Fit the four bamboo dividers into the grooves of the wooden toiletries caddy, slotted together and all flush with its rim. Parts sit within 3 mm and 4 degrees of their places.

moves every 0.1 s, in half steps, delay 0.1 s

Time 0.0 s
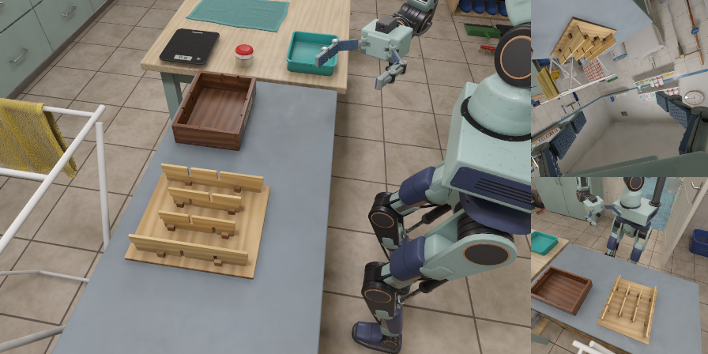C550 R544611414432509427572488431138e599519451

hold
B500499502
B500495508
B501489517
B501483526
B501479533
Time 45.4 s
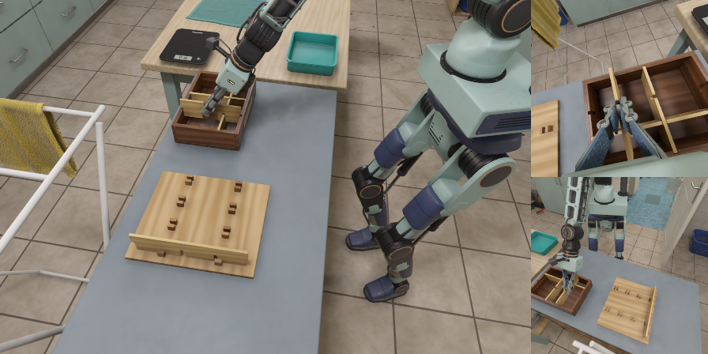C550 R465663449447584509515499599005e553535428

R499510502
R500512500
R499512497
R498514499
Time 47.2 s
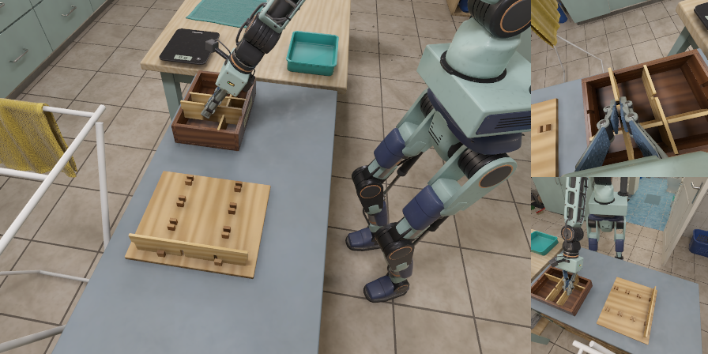C550 R465664449448585509516499599005e552535434

R497512501
R497516501
R497502501
hold
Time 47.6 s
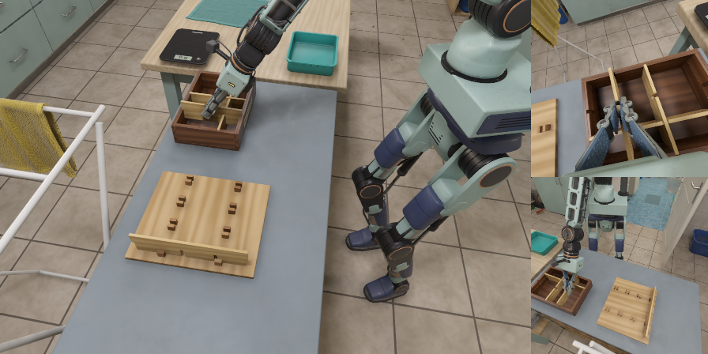C550 R465665449448585509516499599005e552536431

hold
hold
hold
hold
R502508501500502496500
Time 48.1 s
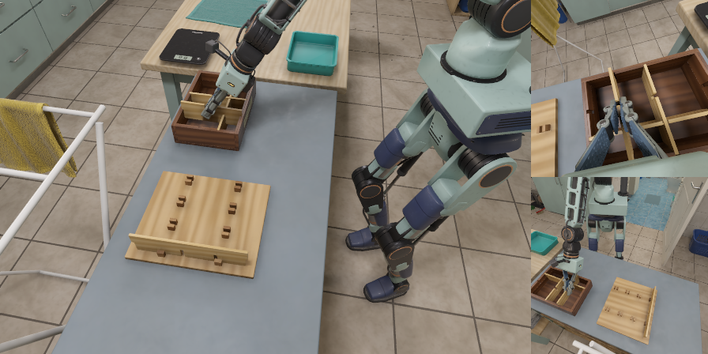C550 R465665449448585509516499599005e552536433

R499498502498504495500e499494610
R498494504496502494500
R498492504
R499496502499500497500
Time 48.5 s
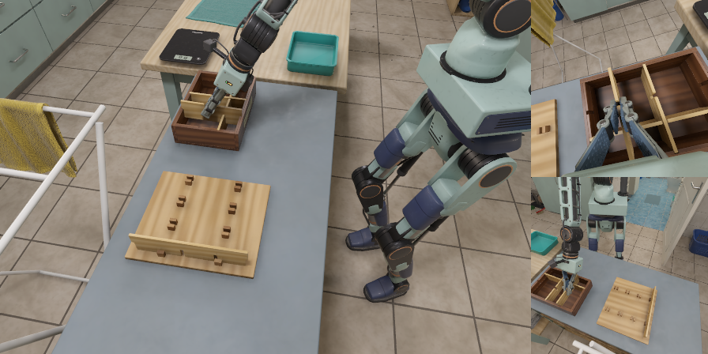C550 R464664450451587509517499599005e552535451

hold
hold
hold
hold
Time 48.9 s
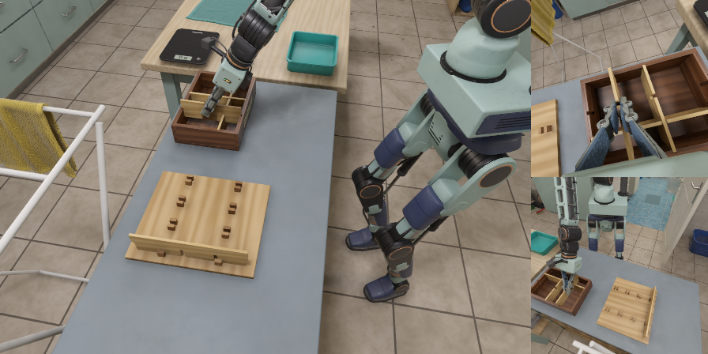C550 R464663450452587509517499599005e552535452

hold
R500500500499502497500
R501504498500502496500
R500508500
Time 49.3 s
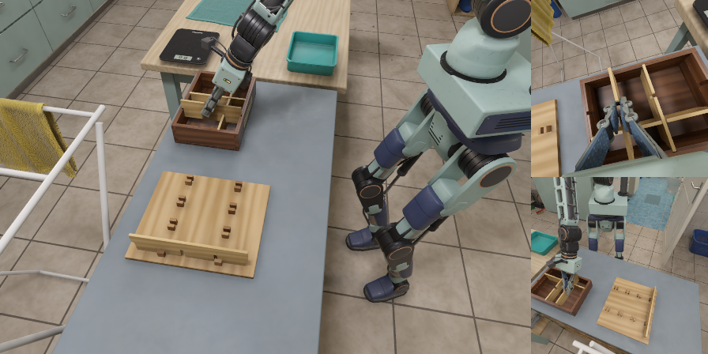C550 R464664450453588509518499598005e552536454

R498510499
R500512500
R500512500
R500512500
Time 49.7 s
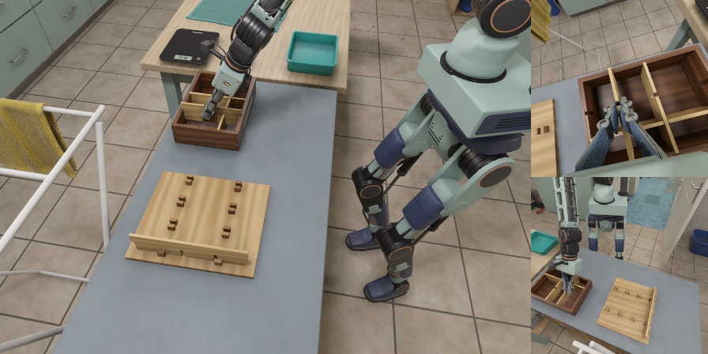C550 R464666450453588509518499598005e551538453

R500510500
R500510500
R500510500
R500512500
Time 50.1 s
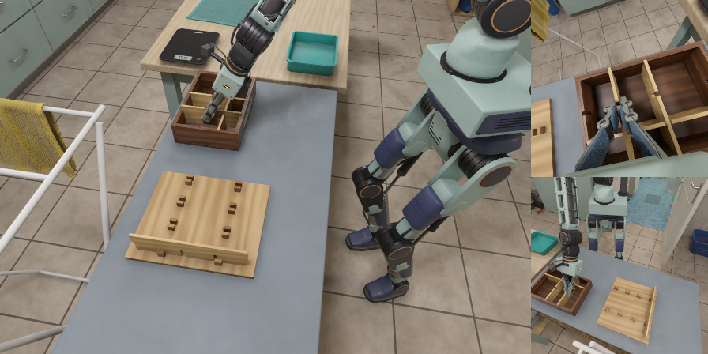C550 R464668450453588509518499598005e550539452

R500512500
R500510500
R500508500
hold
